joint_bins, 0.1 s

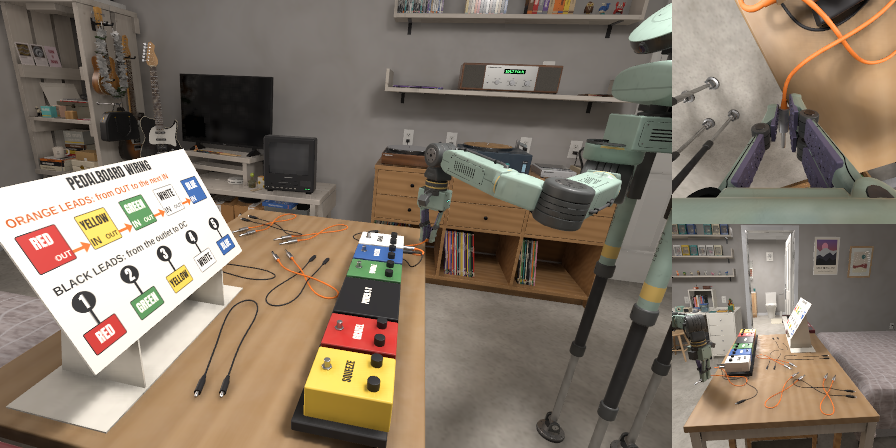R joints -66 89 83 115 -91 -96 64, 667 70 820, 1 0 -100, 92 -38 1, 12. Torso joints 606. Base. Camera 646 1175 1216, 26 -91 -33, -96 -29 5

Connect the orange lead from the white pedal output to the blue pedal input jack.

120 129 124 133 125 125 98 0 128 128 128 128
